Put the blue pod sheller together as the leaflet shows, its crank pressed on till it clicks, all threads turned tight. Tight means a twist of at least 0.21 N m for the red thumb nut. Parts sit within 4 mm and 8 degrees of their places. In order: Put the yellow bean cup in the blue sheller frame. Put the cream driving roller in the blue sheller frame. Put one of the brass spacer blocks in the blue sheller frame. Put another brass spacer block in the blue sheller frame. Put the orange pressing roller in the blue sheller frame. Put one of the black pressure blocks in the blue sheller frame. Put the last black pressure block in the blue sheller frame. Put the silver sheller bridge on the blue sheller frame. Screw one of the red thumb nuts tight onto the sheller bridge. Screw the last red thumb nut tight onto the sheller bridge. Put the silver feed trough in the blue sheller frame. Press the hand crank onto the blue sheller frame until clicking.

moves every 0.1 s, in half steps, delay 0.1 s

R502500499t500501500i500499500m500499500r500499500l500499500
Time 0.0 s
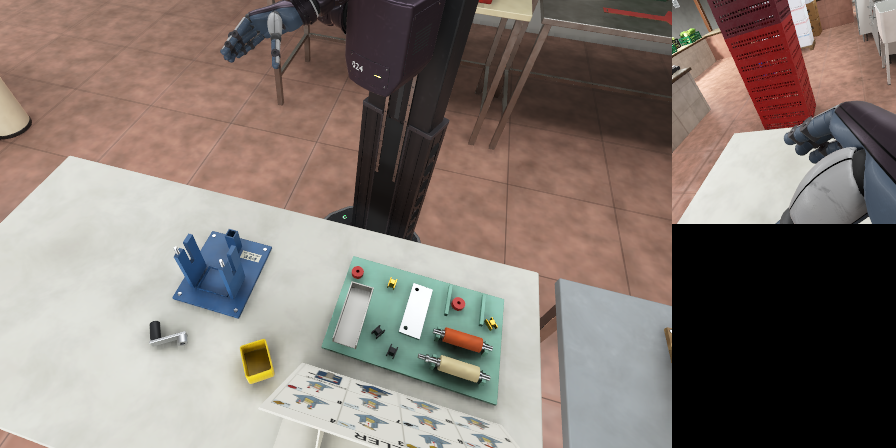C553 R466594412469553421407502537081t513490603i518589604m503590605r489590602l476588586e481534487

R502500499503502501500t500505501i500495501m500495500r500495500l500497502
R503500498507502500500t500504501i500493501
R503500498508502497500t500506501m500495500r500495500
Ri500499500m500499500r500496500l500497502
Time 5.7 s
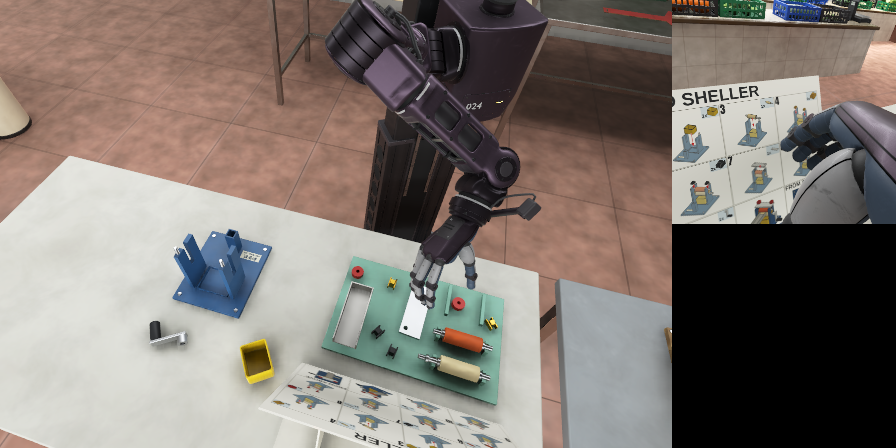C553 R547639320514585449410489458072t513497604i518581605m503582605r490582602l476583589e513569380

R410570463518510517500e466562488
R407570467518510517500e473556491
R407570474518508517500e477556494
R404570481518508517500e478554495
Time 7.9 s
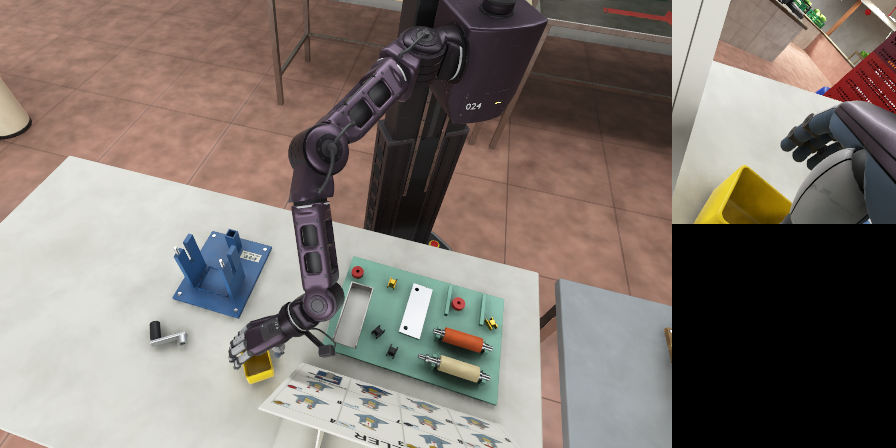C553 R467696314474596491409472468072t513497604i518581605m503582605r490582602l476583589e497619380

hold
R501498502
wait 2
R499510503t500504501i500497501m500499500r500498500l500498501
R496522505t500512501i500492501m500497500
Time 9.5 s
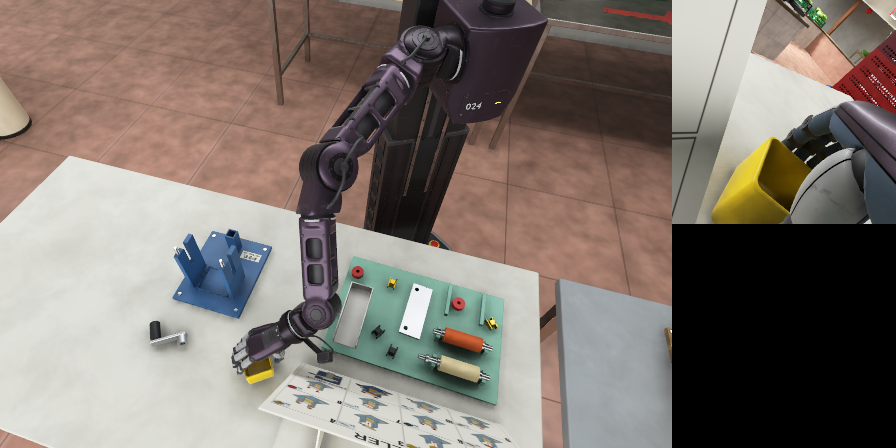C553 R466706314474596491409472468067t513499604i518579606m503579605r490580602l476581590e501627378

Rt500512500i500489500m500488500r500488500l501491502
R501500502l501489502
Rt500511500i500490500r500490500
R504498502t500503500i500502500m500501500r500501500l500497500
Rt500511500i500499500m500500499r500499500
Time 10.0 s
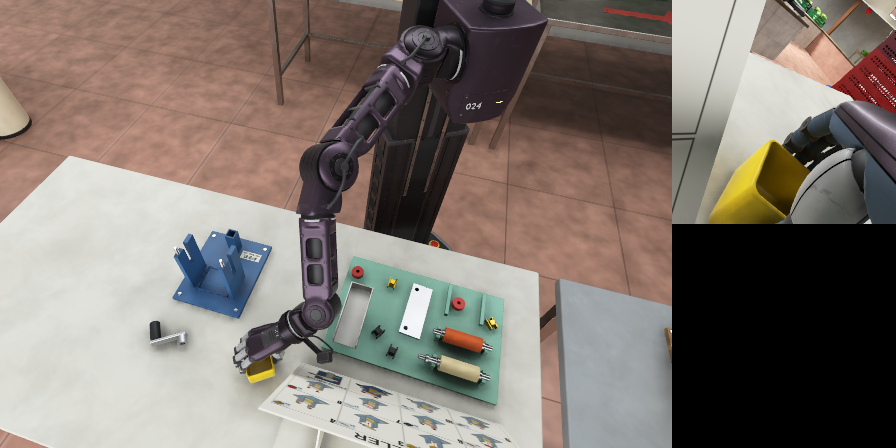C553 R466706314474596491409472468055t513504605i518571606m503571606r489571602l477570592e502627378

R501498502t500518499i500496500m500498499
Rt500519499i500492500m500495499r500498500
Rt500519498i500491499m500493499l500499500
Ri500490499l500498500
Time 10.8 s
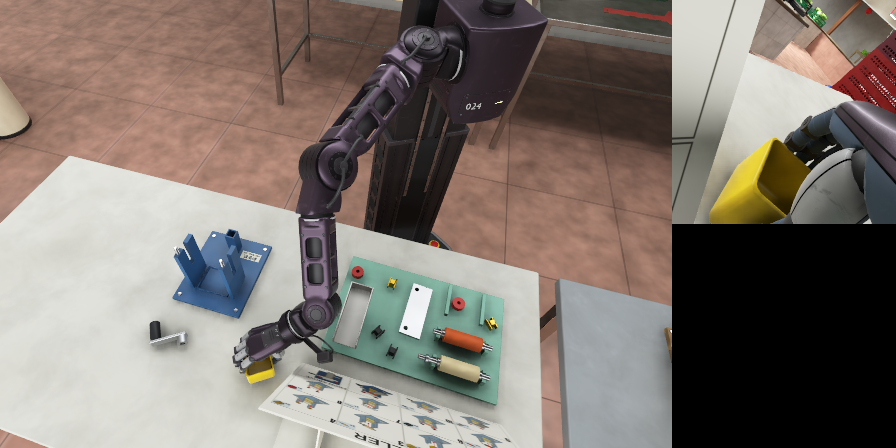C553 R466705314474596491409472468053t513506605i518572605m503572605r489573602l477569591e501626379

R504452502500496500500
R502430506500492500500
R502406511500486500500
R502388518500480500500
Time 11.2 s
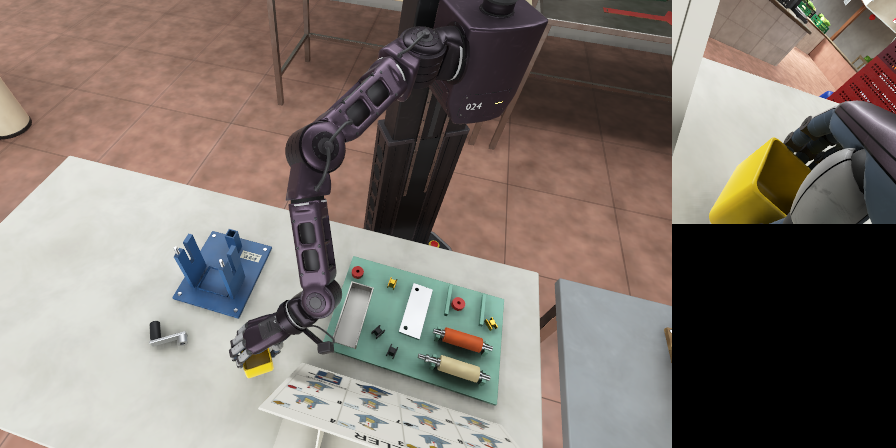C553 R467694315474596490411472464053t513506605i518572605m503572605r489573602l477569591e495619381

R501378528500474500500t498518498r501497500
R503382546500470500500
R506394568500468500500
R505424592500466500500
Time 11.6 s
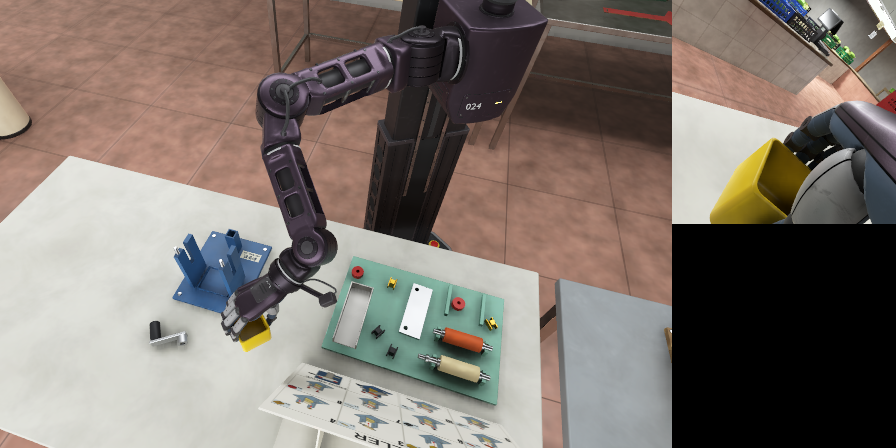C553 R467669321477596485420472448053t512506605i518572605m503572605r490573602l477569591e480608398

R503458615500464500500
R493484626500464500500
R477496627502464499500
R459502621502464499500
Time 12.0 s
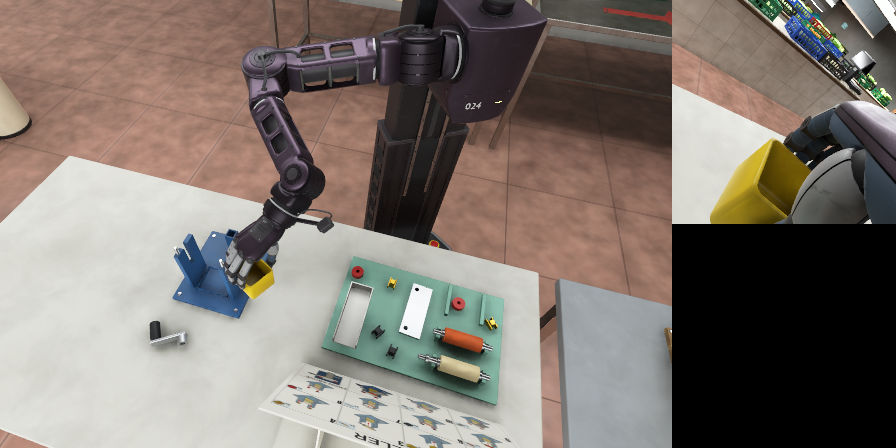C553 R466661345481596479436472429053t512506605i518572605m503572605r490573602l477569591e470614431

R442502613502466499500
R428504606502466499500e525464624
R418510598500468500500
R424530578498472501500t500519498
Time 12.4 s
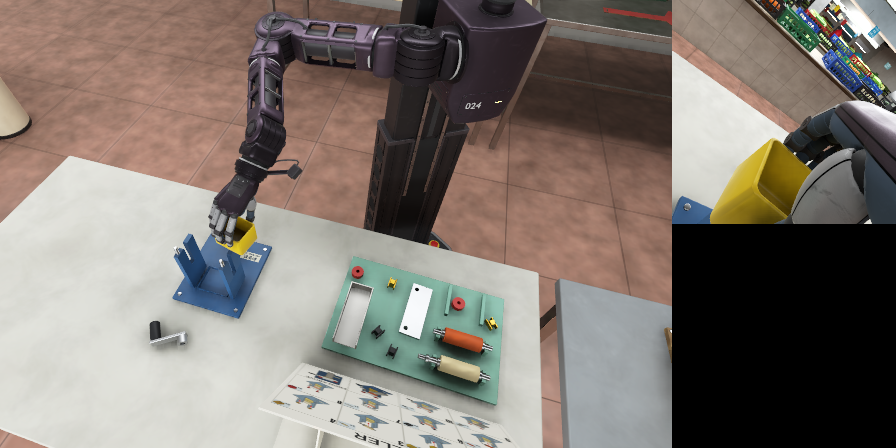C553 R454662369488596476455473415053t512506605i518572605m503572605r490573602l477569591e473612462

R443562551498474501500
R464584518500480500500
R481590489500486500500
R490580470500490500500
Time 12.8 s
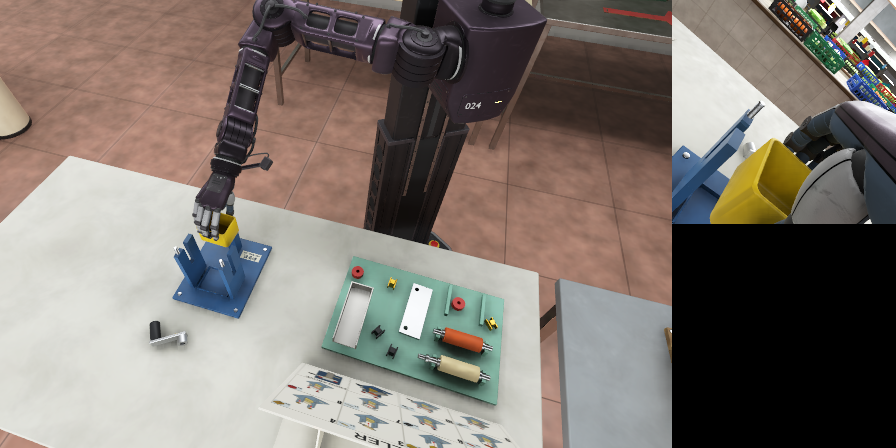C553 R442676378492596474470473409053t512506605i518572605m503572605r490573602l477569591e473602463

R493562464
R495552463
R496550464
R494550466
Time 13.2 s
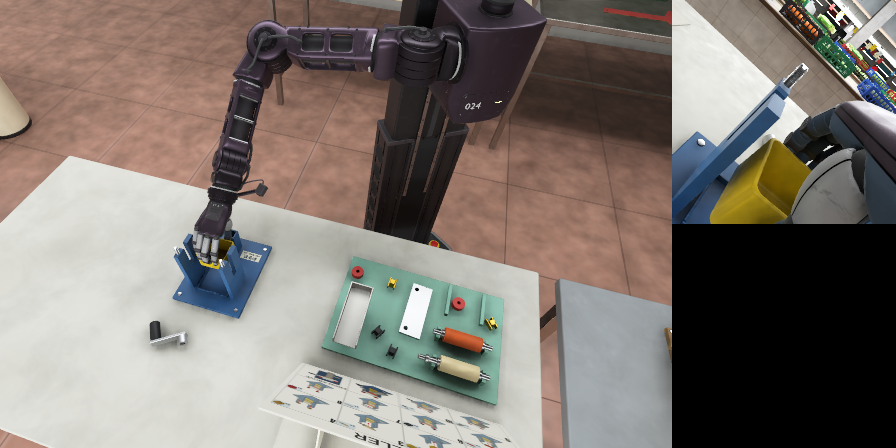C553 R440690371493596473473472408053t512506605i518572605m503572605r490573602l477569591e470612453

R493548464
R494534473
R499516487t501519498m501493500r500497500
hold
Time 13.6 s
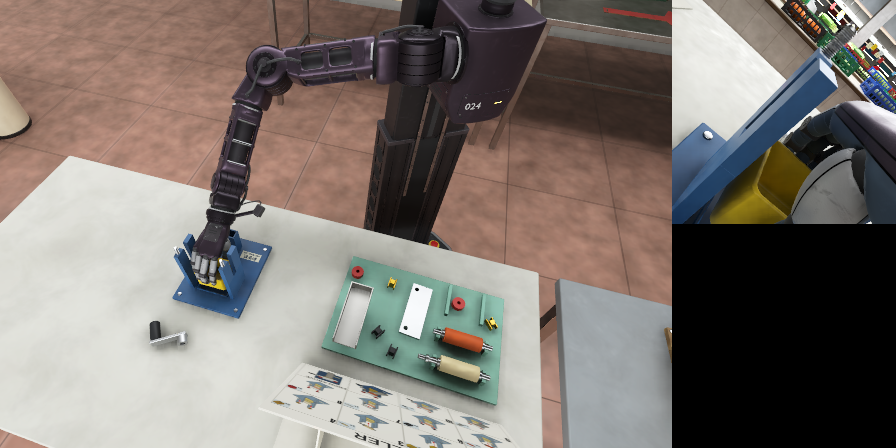C553 R438699364493596473473472408053t512506605i518572605m503572605r490573602l477569591e470620443

hold
R502498503503500501500
R502502503506496498500
R506504501507494496500e495458444
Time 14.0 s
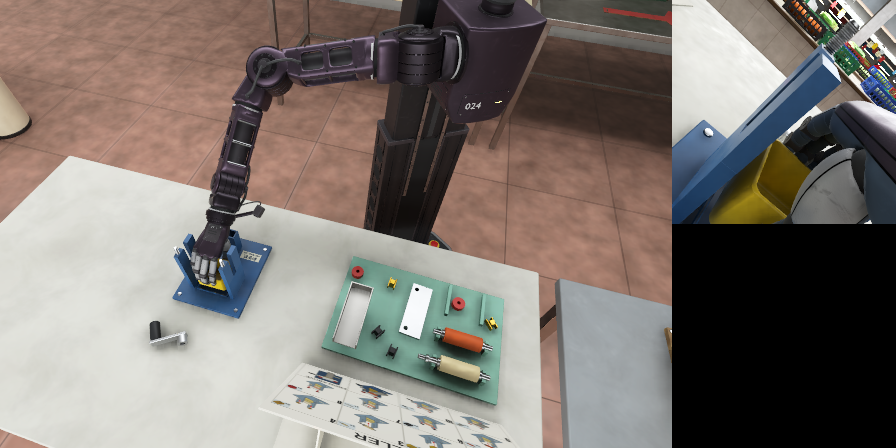C553 R438699365493596475473474407053t513506605i518572605m504572606r490573602l477569591e470620442

R503512498503498498500e499452417
R501518497499502503500e504472421
R499520498e507494441
R500510500501502502500e504498466
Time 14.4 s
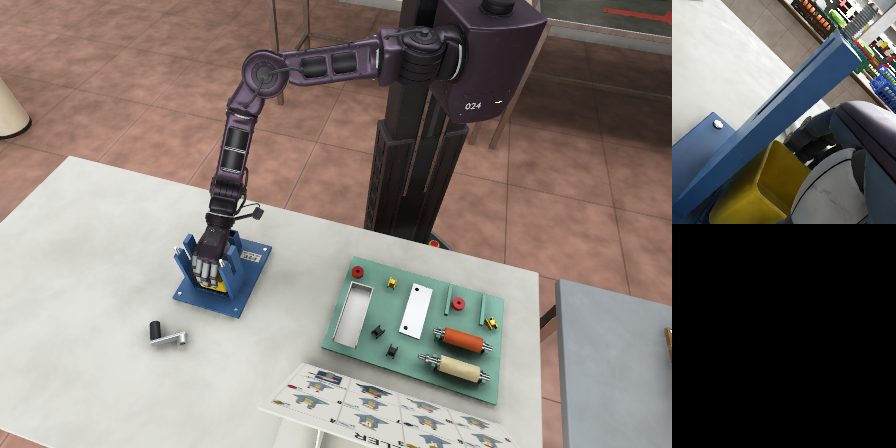C553 R438702365494597476475475406053t513506605i518572605m504572606r490573602l477569591e470612429

Re503500486
hold
R504498502
hold
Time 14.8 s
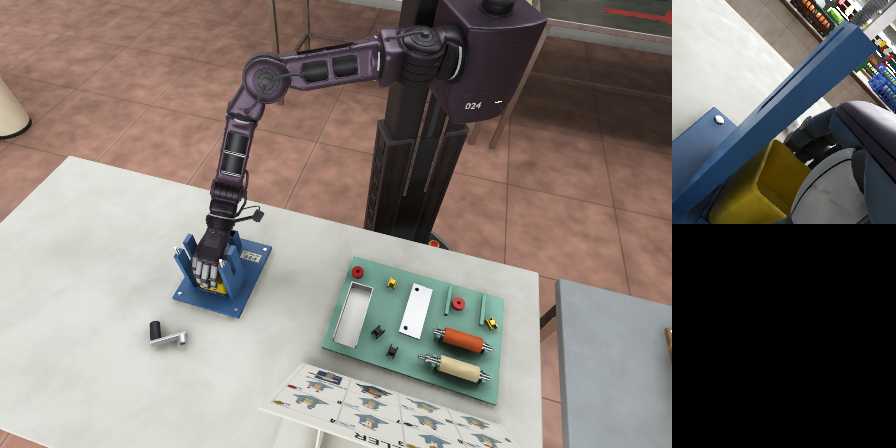C553 R438703365493597477474476406053t513506605i518572605m504572606r490573602l477569591e470612426

Rt500516499i499493500m500494499r500498500
R504498502500500500500t500506500i500497500m500498500r500499500
R504496502t500499500i500501500m500501500r500501500l500501500
Rt500497500i500503500m500503500r500503500l500503500
R503498501t500495500i500504500m500504500r500505500l500505500
Rt500494500i500506500m500506500r500506500l500509499
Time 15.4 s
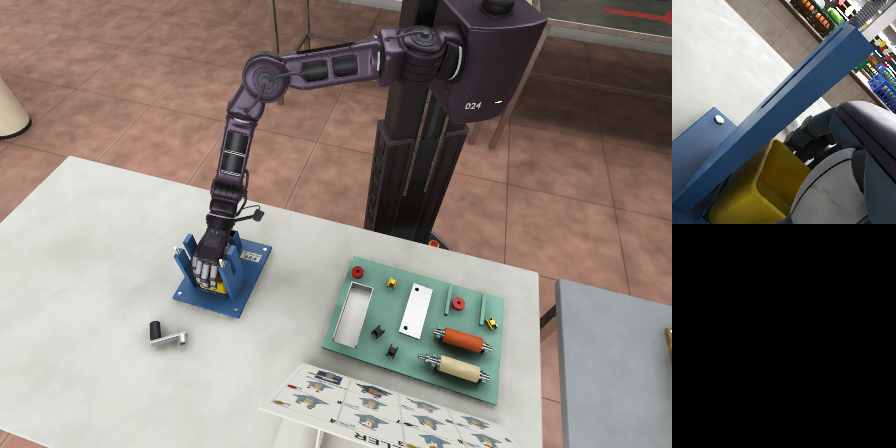C553 R438703365493597477474476406057t513505605i518574605m504574606r490574602l477570591e470612426

R503496498t500496500i500504500m500504500r500503500e500496488
R504478500i500501500
R504456500l500502499
R503436501
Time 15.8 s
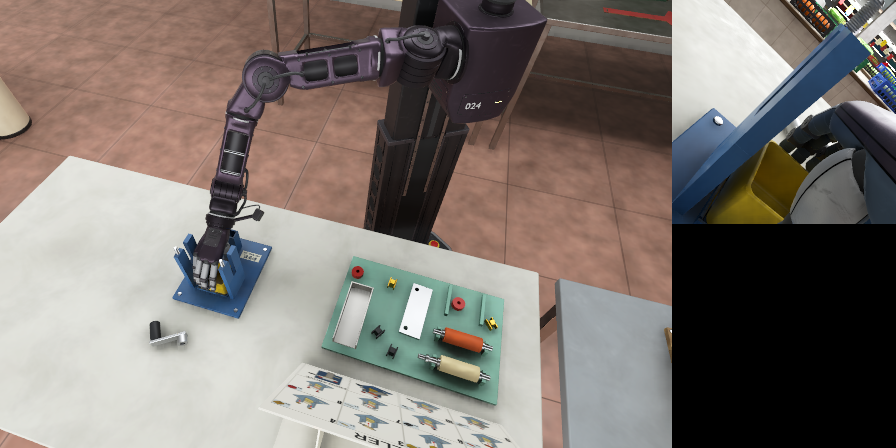C553 R438702365493597477474476406067t513500605i518579605m504579606r490579602l477579590e470611427

R504432502
R504430500
R503434498
R503454498
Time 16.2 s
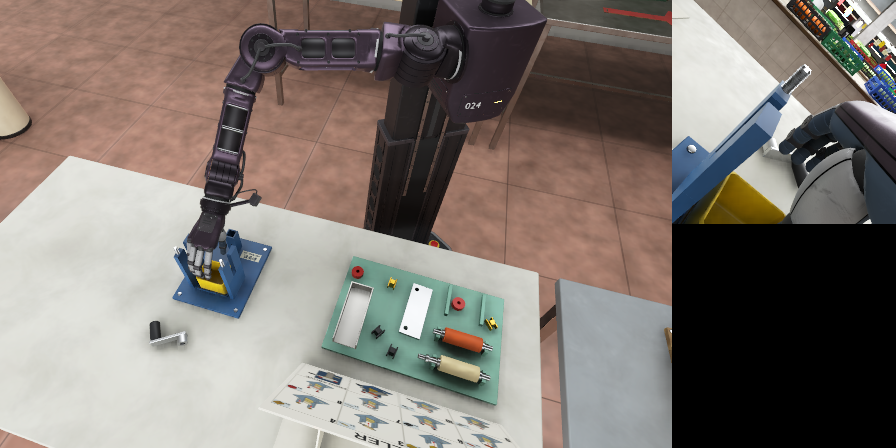C553 R438688365493597477474476406067t513500605i518578605m504579606r490579602l478577591e469604438

hold
hold
hold
hold
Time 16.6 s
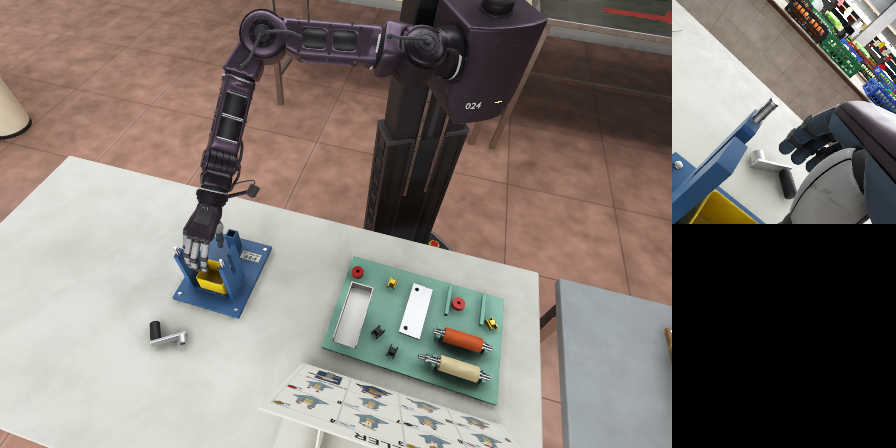C553 R438682365493597477474476406067t513500605i518578605m504579606r490579602l478577591e469600439

hold
R506500501
hold
R504500500
hold
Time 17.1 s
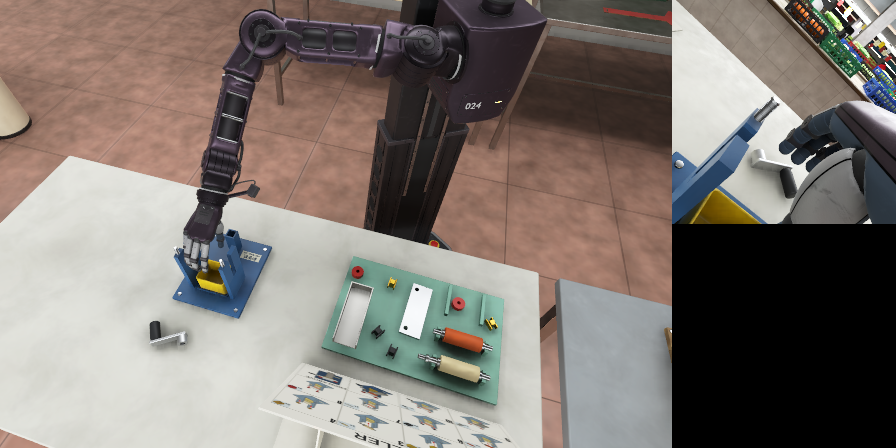C553 R438682365493597477474476406067t513500605i518578605m504579606r490579602l478577591e469600439

hold
R509466499
R518430495
R544412491500498500500
R573416484500496500500
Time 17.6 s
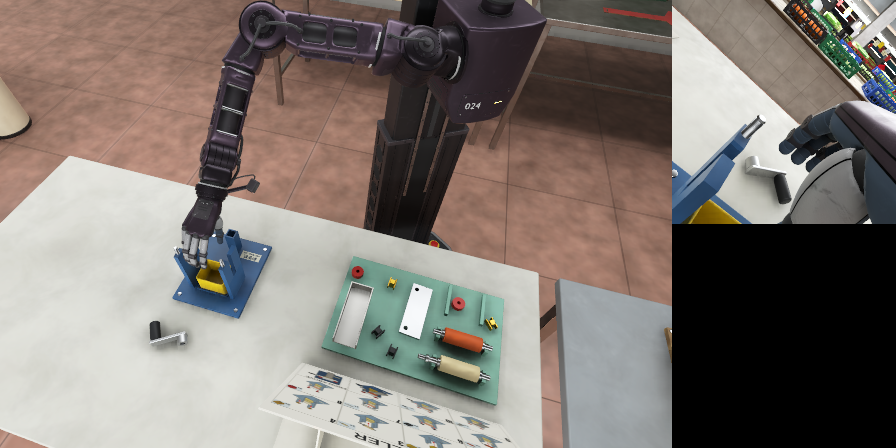C553 R439676365493597477474476406067t513500605i518578605m504579606r490579602l478577591e470595442

R595442477502494499500e503512553
R607470474e498544537
R616488470502494499500e495556518
R623496468500494500500e494554494
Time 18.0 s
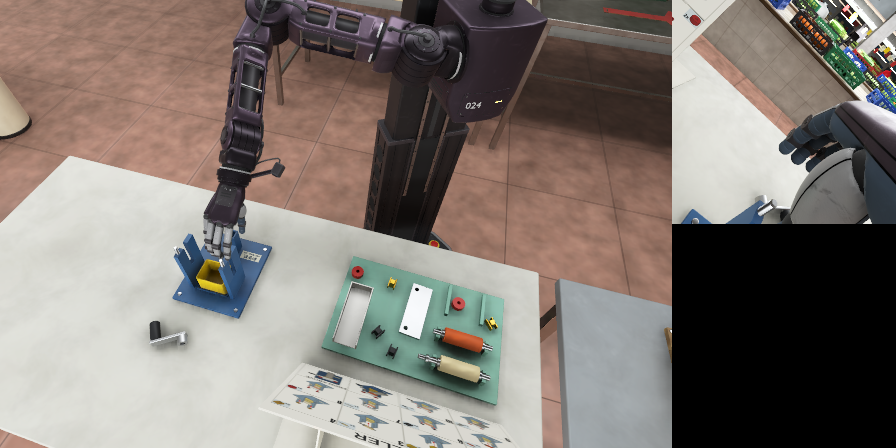C553 R457663361494597477477477406067t513500605i518578605m504579606r490579602l478577591e471596452

R624500470500494500500e493542478
R625500469502494499500e492532458
R625500469502494499500e490526440
R625500469502494499500e497518426
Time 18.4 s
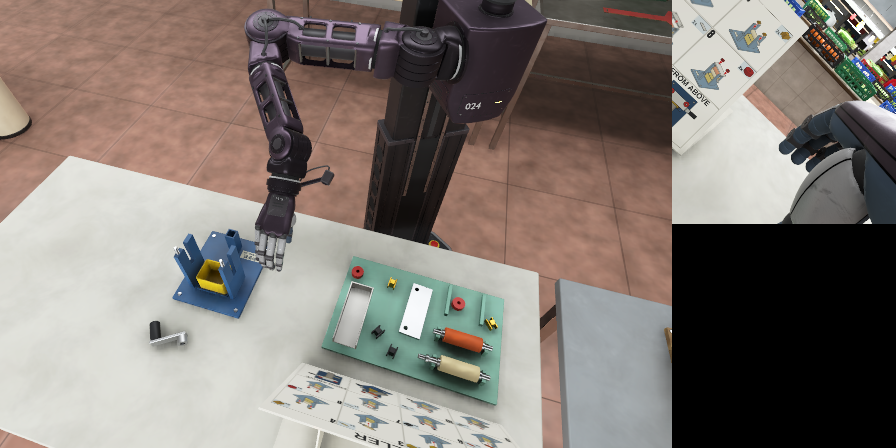C553 R482662354495597477481477405067t513500605i518578605m504579606r490579602l478577591e470606448

R625502469502494499500e500514412
R624502470503494501500e506510399
R625500469503494501500
R624500470502494499500
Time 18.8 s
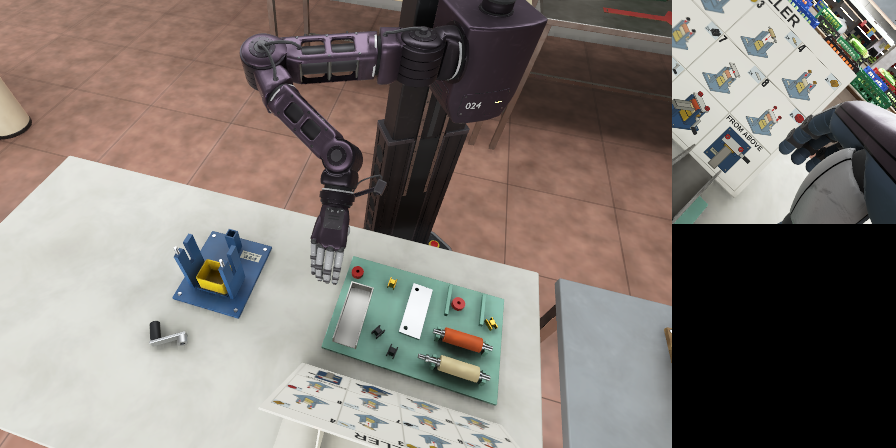C553 R508662348496598478485478404067t513500605i518578605m504579606r490579602l478577591e470609429

R624500470502492499500
R625500472
R625500472502494499500
R625500472502494499500
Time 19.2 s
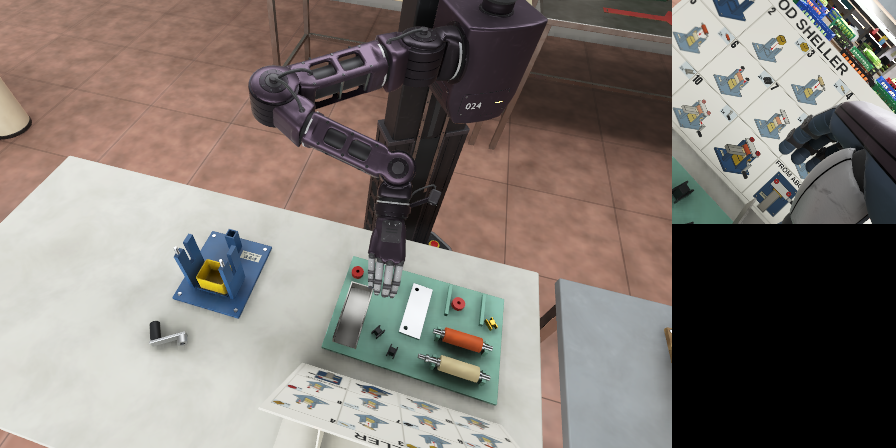C553 R534662341497598479489479403067t513500605i518578605m504579606r490579602l478577591e478610403

R622500471500494500500e591488391
R625502472500494500500
R620512472
R615528476502496499500e627444420
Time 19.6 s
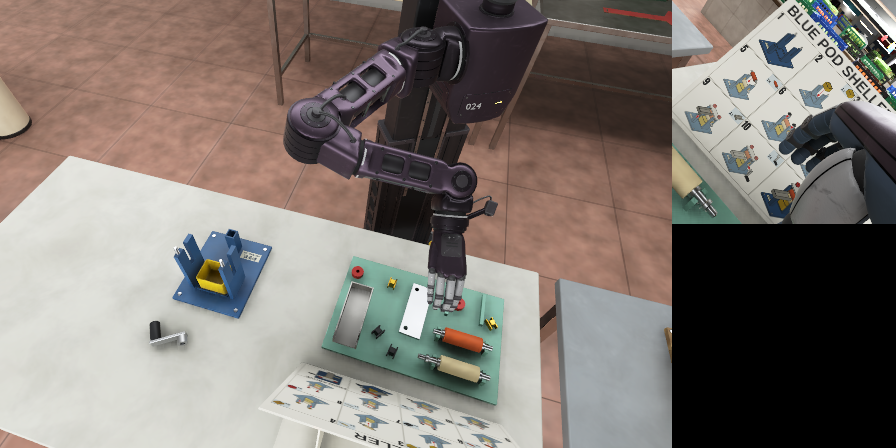C553 R559663335498598480492480402067t513500605i518578605m504579606r490579602l478577591e497609379

R586554482500496500500e611464443
R553578490500496500500e574512467
R524566496t499500500
R506528501500498500500
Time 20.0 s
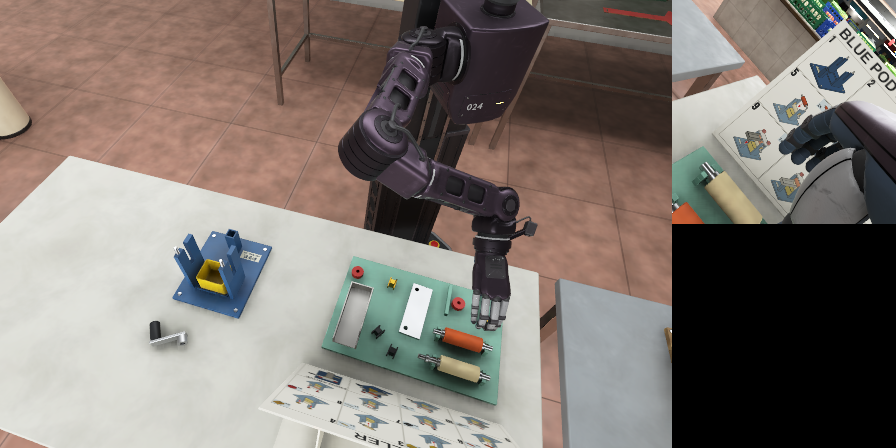C553 R578674330499598481495481402067t513500605i518578605m504579606r490579602l478577591e519604366

hold
hold
hold
hold
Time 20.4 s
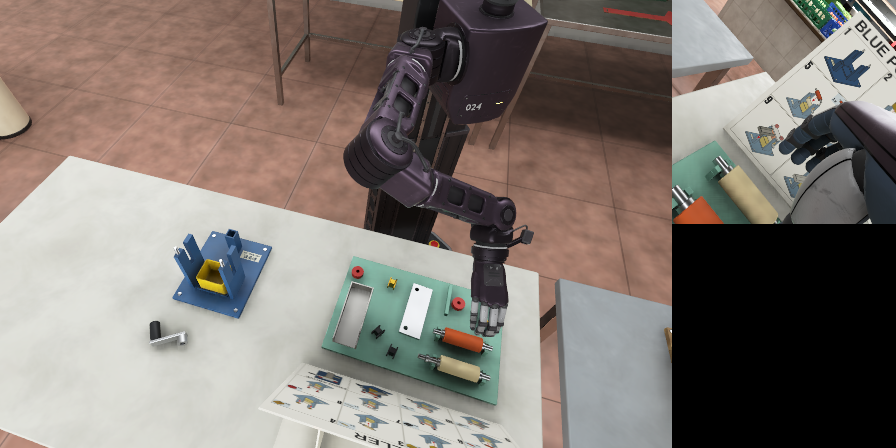C553 R579678330499598481496481402067t512500605i518578605m504579606r490579602l478577591e521606365

hold
R499496503
hold
hold
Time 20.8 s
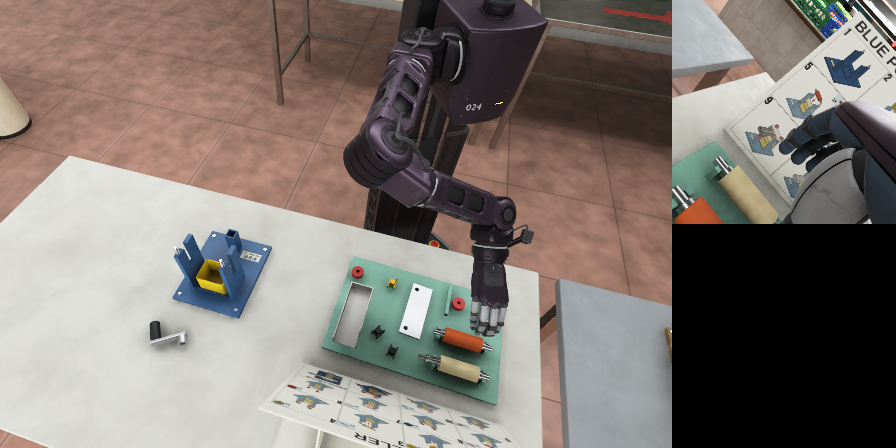C553 R579677330499598481496481402067t512500605i518578605m504579606r490579602l478577591e520606365

hold
R501500502 B500500497
B500500487
B500500470
B499500454
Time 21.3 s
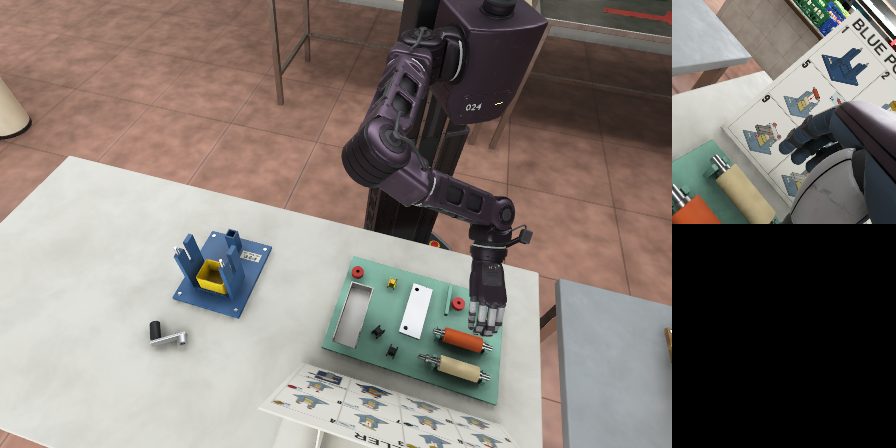C553 R577677330499598481494481402067t512500605i518578605m504579606r490579602l478577591e519606366

B499500442
B499500435
B499500433
B499500437
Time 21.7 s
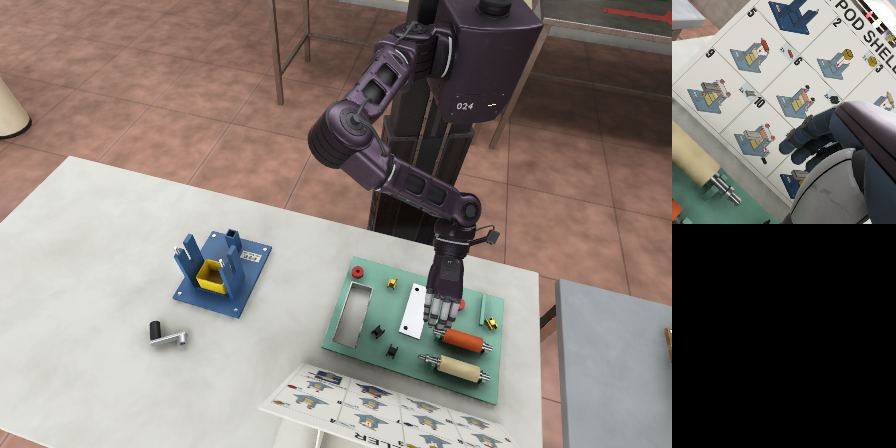C553 R555677333496598481478481404067t512500605i518578605m504579606r490579602l478577591e504606378

B500500448
B500500460
B500500477
hold
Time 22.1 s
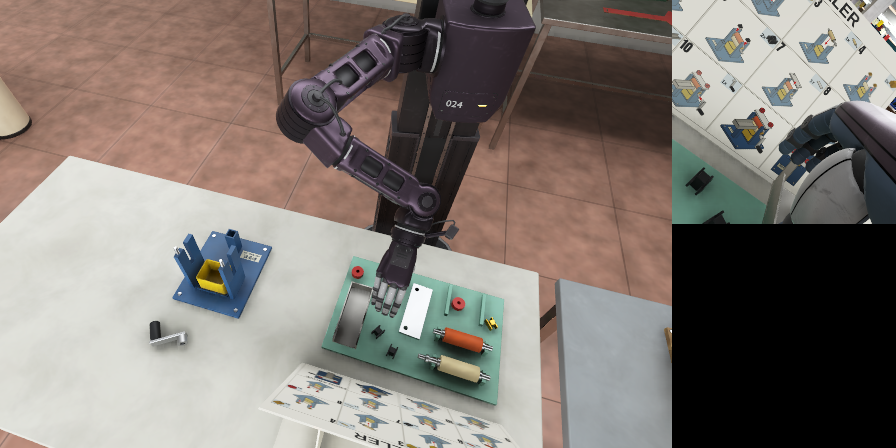C553 R534677339493598482463481409067t512500605i518578605m504579606r490579602l478577591e491606392

hold
hold
hold
hold
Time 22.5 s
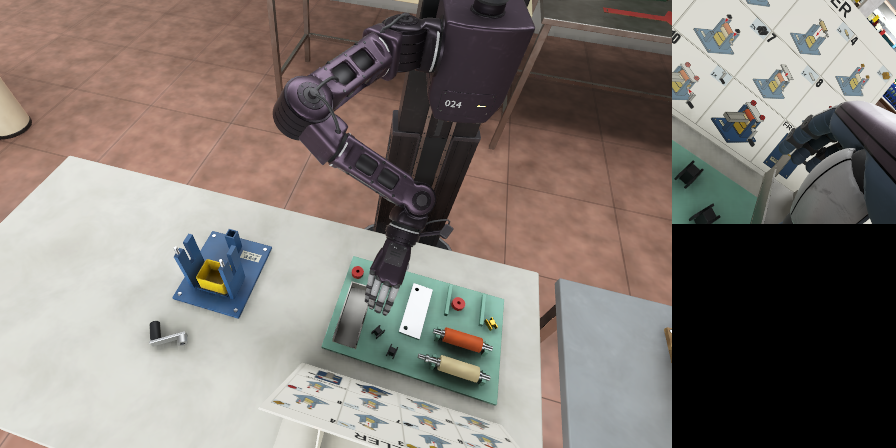C553 R532677340493598482462481409067t512500605i518578605m504579606r490579602l478577591e490606393

R535514480500498500500
R570530457500496500500
R592538443500494500500
R593538442500494500500
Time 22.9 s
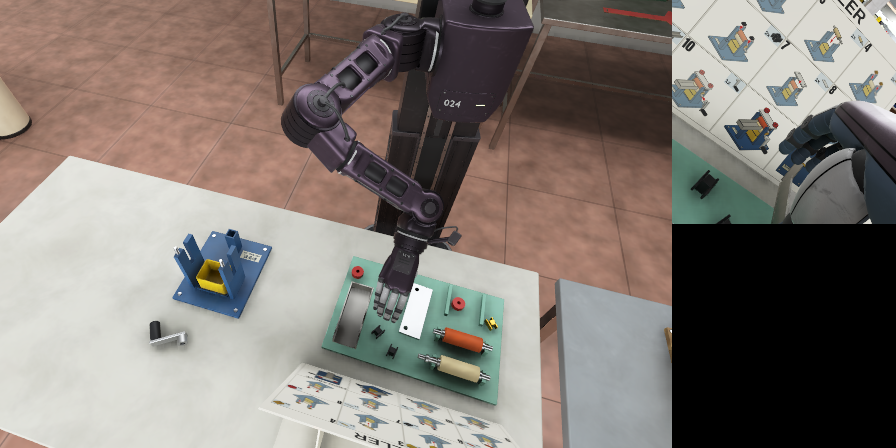C553 R538681335493598482463481409067t512500605i518578605m504579606r490579602l478577591e496609388

R592538443502494499500
R588538445502494499500
R585536447500494500500
R581534452500494500500
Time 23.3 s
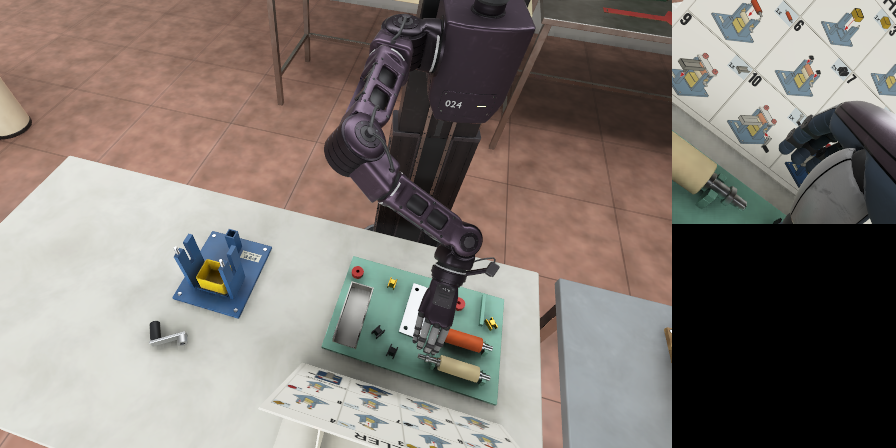C553 R557689323494598484467483407067t512500605i518578605m504579606r490579602l478577591e515617380

R568530461
R551528469
R530516483497498499500
R509504496
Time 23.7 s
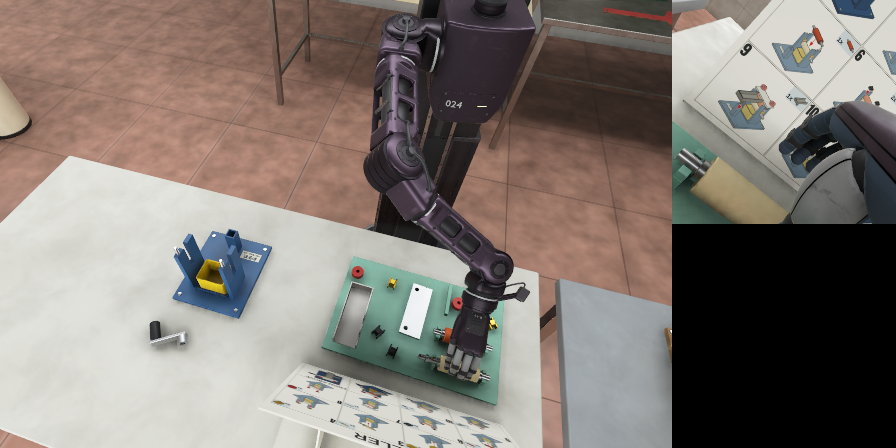C553 R572696314494599484469483406067t512500605i518578605m504579606r490579602l478577591e532624377

hold
hold
hold
hold
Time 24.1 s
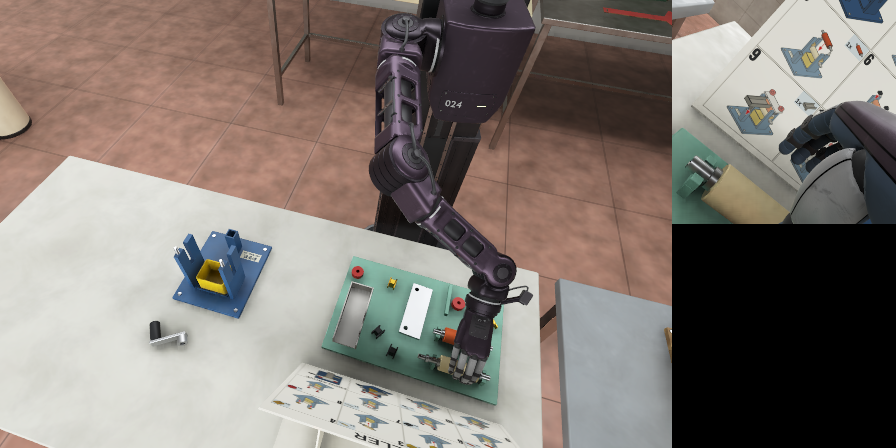C553 R573697313495598483470482406067t512500605i518578605m504579606r490579602l478577591e533625377

R498512497t500511500i500489500m500489500r500489500l499495501
R497524495l499495501
R498530497501500502500t500511500i500490500m500489500r500490500l499495500
R500530500t500503500
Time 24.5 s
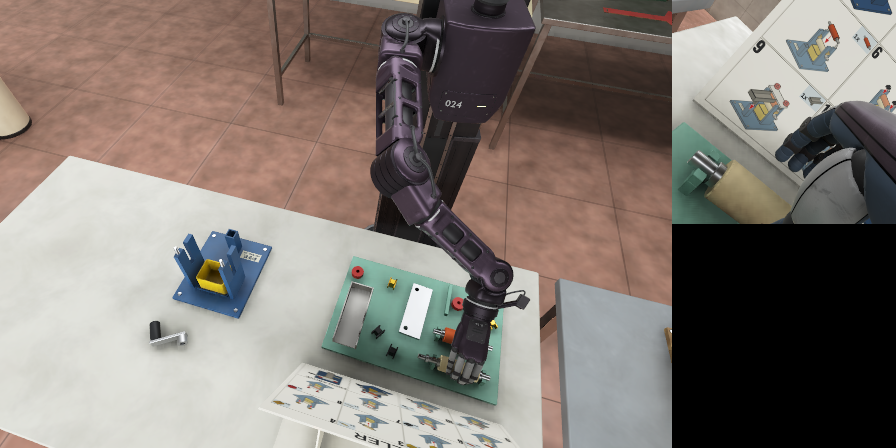C553 R572700312495598483470483406048t512508605i518569606m504570606r490570603l477571593e534627378

R501532502500500500500t500503500
R501526502t500503499i500497499m500498499l500498499
R502516503t500502500i500499500m500500499l500498500
hold
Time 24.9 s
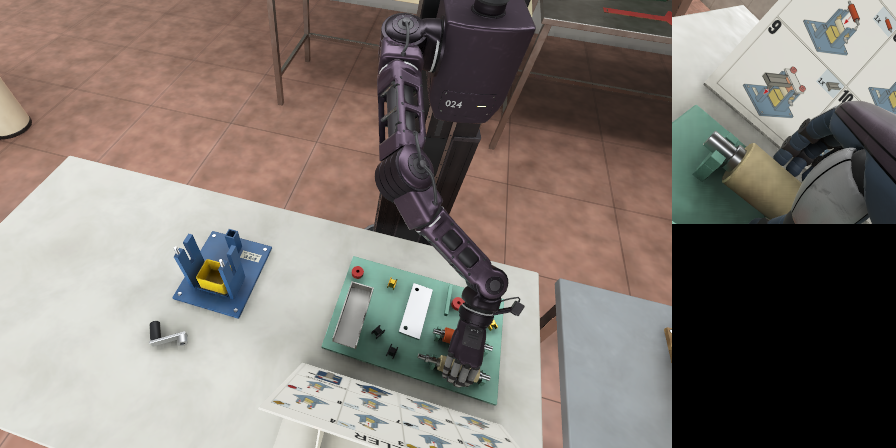C553 R572706312495599484470483406040t512513604i518565605m504566605r490567603l477569591e536631379

Ri500501500m500501500
Ri500501500
Rt500505500i500495500m500496501r500495500l500494500
hold
R500500500t500505500i500495500m500495500r500494499l500495500
Rt500505500i500496500m500494500r500495499l500496500
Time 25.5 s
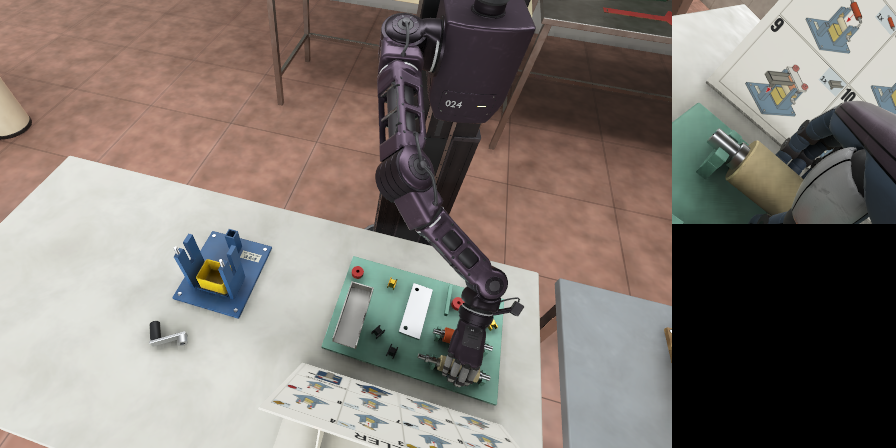C553 R572707312495598484470483406035t512516605i518562605m504564606r490564603l477564592e537632379

R501498502t501507498i500496499m500498499r500496500
Rt501516496i500491498m500496499r500495500l500495500
Rt502524492i500487497m500494498r500495500l500496500
Rt502525492i499487496r500496499
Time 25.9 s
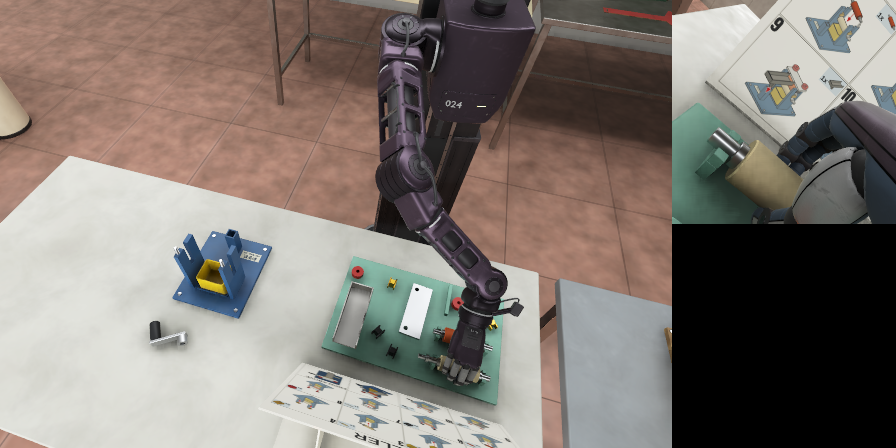C553 R572707312495599484470483406027t513520604i518559605m504560605r490559602l477560592e537632379

Ri499486496m500494498r500495499l500497500
R501494502t502521494i499488497
R501478502t501518495i500490498m500496499r500496499l500499500
R498462504t501514496i500493498m500497499r500497499
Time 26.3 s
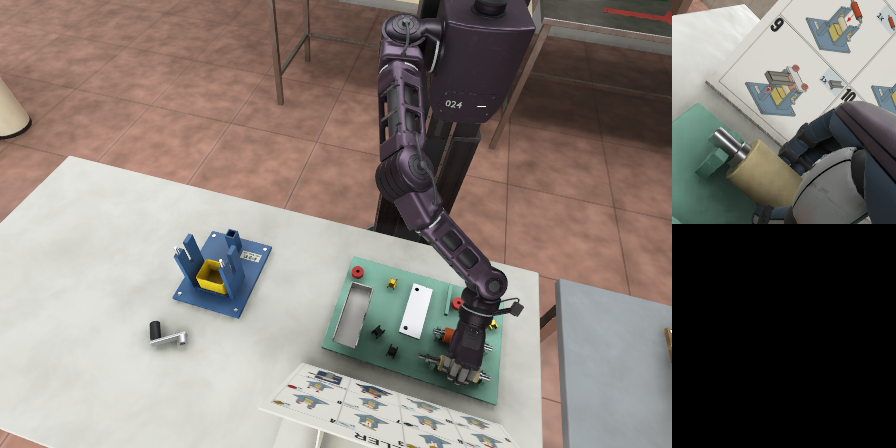C553 R572707312494598484470483406025t513521604i517558605m504558605r489558602l477557592e537632379

R482448509t500510498i500495499m500499500l500499500
R460444516t499507498i500496499r501498499
R433438525t498505499i500497500
R412436533t498505499m500499500r501499500
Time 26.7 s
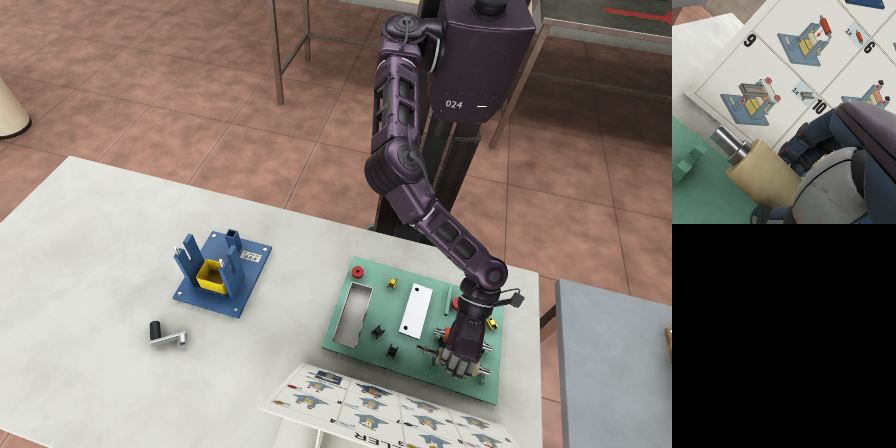C553 R568697313494598483470482406026t513520604i517559605m504559605r489558602l477556592e529624378

R398434537t498507499i500496500
R397436540i500496499r500499500
R397440543t499507499i500497499
R396442546t499505499i500498499m500500499
